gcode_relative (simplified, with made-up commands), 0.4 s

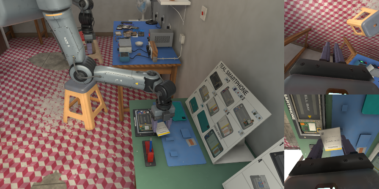R 230 -605 44, -1 -1 -100, 79 -61 0, 58. L 455 70 167, -1 0 -100, 62 79 0, 15. Base. Camera -405 -906 721, 68 44 -58, 56 -83 3

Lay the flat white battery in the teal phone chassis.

T1 G91 G1 X24.7 Y82.4 Z-0.4 A-0.5 B0.3 C-9.4 S56.1
